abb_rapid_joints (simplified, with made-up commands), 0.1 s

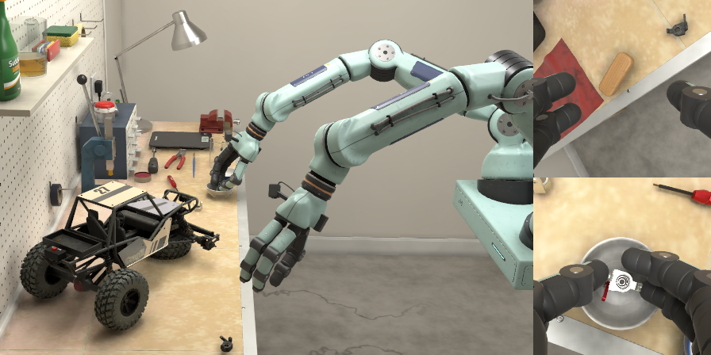R joints 23 57 25 68 132 -37 -82, 867 -344 43, 53 4 -85, 34 -92 17, 18, tips 0 -23 177, 15 9 175, -15 27 178. L joints 9 37 -13 71 -29 44 32, 781 525 203, 46 19 -87, -47 -77 -42, 78, tips 0 51 177, 15 -50 178, -15 -49 178. Torso joints 574. Camera 874 1725 860, -7 -93 -36, -100 5 4
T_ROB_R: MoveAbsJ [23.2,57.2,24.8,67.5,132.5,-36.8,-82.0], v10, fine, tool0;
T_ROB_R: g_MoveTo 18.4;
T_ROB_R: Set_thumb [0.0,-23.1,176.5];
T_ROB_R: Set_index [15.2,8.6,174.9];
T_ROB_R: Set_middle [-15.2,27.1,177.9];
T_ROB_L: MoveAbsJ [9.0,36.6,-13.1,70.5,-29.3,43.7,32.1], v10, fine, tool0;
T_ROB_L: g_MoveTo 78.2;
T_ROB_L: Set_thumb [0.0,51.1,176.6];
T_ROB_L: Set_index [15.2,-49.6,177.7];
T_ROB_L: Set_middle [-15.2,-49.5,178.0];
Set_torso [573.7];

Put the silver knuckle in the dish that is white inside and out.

T_ROB_R: MoveAbsJ [23.2,57.2,24.9,67.5,132.5,-36.9,-82.0], v10, fine, tool0;
T_ROB_R: g_MoveTo 21.4;
T_ROB_R: Set_thumb [0.0,-23.7,176.5];
T_ROB_R: Set_index [15.2,10.6,174.9];
T_ROB_R: Set_middle [-15.2,28.7,178.0];
T_ROB_L: g_MoveTo 77.9;
T_ROB_L: Set_thumb [0.0,51.2,176.9];
T_ROB_L: Set_index [15.2,-49.7,177.6];
T_ROB_L: Set_middle [-15.2,-49.6,178.4];
